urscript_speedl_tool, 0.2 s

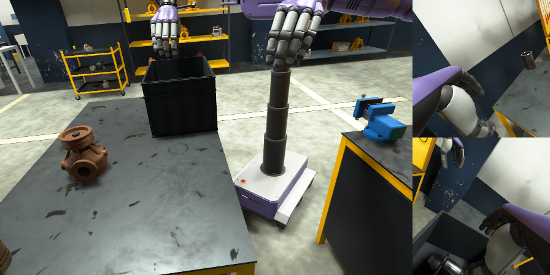R -179 226 1264, -1 98 -21, -1 -21 -98, 118, tips 26 9 218, 37 154 219, 6 154 220, -22 155 213, -48 158 190. L 219 190 805, -29 92 -26, 36 35 86, 90, tips 27 -24 218, 37 -140 219, 7 -140 220, -22 -141 213, -48 -145 192. Camera 1539, -3 50 86, 100 7 0

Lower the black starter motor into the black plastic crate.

speedl(in_tool([0.009, 0.000, -0.162, -0.27, -0.15, -0.04]), a=5) # right
rq_move(75) # right
set_thumb([0.000, 0.000, 0.000]) # right
set_index([0.000, 0.000, 0.000]) # right
set_middle([0.000, 0.000, 0.000]) # right
set_ring([0.000, 0.000, 0.000]) # right
set_little([0.000, 0.000, 0.000]) # right
speedl(in_tool([0.000, 0.000, 0.000, 0.00, 0.00, 0.00]), a=5) # left
rq_move(119) # left
set_thumb([0.000, 0.000, 0.000]) # left
set_index([0.000, 0.000, 0.000]) # left
set_middle([0.000, 0.000, 0.000]) # left
set_ring([0.000, 0.000, 0.000]) # left
set_little([0.000, 0.000, 0.000]) # left
